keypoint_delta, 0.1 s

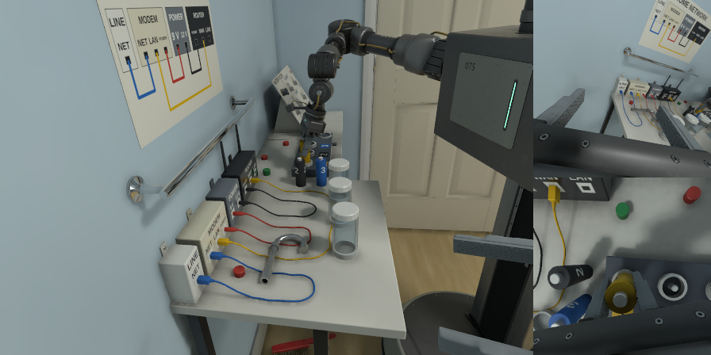R 83 443 1050, -33 94 -3, -8 0 100, 33. L 162 254 230, -84 14 53, 51 -12 85, 110. Camera 528, -5 45 89, 99 10 0

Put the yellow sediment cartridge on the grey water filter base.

R500500500501500483498500517 L500500500
